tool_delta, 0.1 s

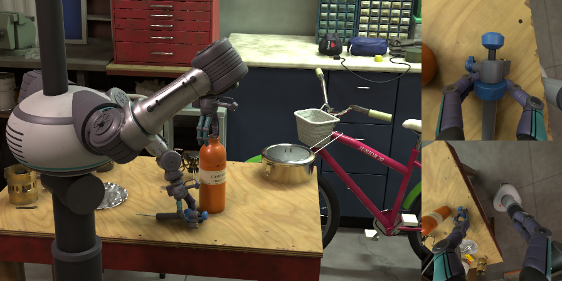R 2 525 1382, 0 100 0, -38 0 -93, 58, tips 0 -35 96, 8 34 97, -8 34 97. L -55 857 1617, 33 93 -15, -40 -1 -92, 31, tips 0 22 96, 8 -18 96, -8 -24 97. Camera 892, 0 36 93, 100 -1 0

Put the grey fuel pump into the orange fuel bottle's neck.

R500500500500500500501t500499500i500500500m500500500 L509500478502502500485t500479493i500512497m500523493
